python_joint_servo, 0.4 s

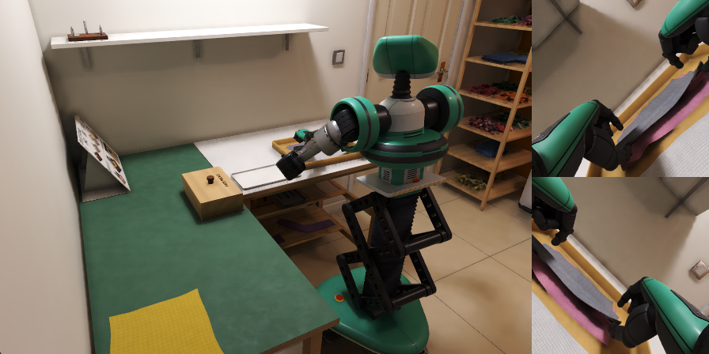R joints 46 41 -61 101 -11 -47 66, 619 -116 49, 54 0 -84, 82 19 53, 18, tips 15 24 124, 15 70 125, 6 44 74, -10 41 65, -22 40 58. L joints 43 33 -59 101 -14 -53 62, 611 74 49, 54 2 -84, -83 17 -53, 17, tips 15 -24 124, 15 -69 125, 6 -44 74, -10 -41 65, -21 -39 59. Torso joints 245. Base. Camera -952 1008 815, 80 -37 -47, -42 -91 0
right.servo_j([0.803, 0.710, -1.073, 1.764, -0.185, -0.818, 1.154])
right.gripper.move(0.018)
right.move_thumb(0.015, 0.024, 0.124)
right.move_index(0.015, 0.070, 0.125)
right.move_middle(0.006, 0.044, 0.074)
right.move_ring(-0.010, 0.041, 0.065)
right.move_little(-0.022, 0.040, 0.058)
left.servo_j([0.750, 0.568, -1.029, 1.754, -0.250, -0.926, 1.090])
left.gripper.move(0.017)
left.move_thumb(0.015, -0.024, 0.124)
left.move_index(0.015, -0.069, 0.125)
left.move_middle(0.006, -0.044, 0.074)
left.move_ring(-0.010, -0.041, 0.065)
left.move_little(-0.021, -0.039, 0.059)
torso.move(0.245)
base.move(0.000, 0.000, 0.000)

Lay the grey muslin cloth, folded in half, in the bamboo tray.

right.servo_j([0.799, 0.768, -1.086, 1.864, -0.148, -0.871, 1.163])
right.move_ring(-0.010, 0.040, 0.066)
right.move_little(-0.021, 0.039, 0.060)
left.servo_j([0.735, 0.610, -1.024, 1.848, -0.207, -0.980, 1.061])
left.gripper.move(0.018)
left.move_thumb(0.015, -0.023, 0.124)
left.move_index(0.015, -0.070, 0.125)
left.move_middle(0.006, -0.044, 0.073)
left.move_ring(-0.010, -0.041, 0.066)
